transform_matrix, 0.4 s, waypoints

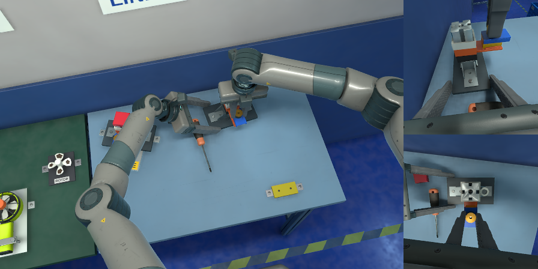R 679 10 115, 5 1 -100, -5 -100 -1, 25. L 734 85 19, 8 -74 -66, -99 -11 0, 94. Base. Camera 154 213 1123, 43 -7 -90, -22 -98 -3
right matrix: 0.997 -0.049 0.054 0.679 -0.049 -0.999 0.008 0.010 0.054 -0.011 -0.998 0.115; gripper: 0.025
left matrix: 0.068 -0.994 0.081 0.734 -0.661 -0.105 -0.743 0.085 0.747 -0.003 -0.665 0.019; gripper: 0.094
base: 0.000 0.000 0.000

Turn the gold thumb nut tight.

right matrix: 0.861 -0.506 0.054 0.678 -0.508 -0.862 0.009 0.010 0.042 -0.035 -0.999 0.115; gripper: 0.020
left matrix: 0.068 -0.994 0.081 0.734 -0.662 -0.106 -0.742 0.085 0.746 -0.003 -0.666 0.019; gripper: 0.088
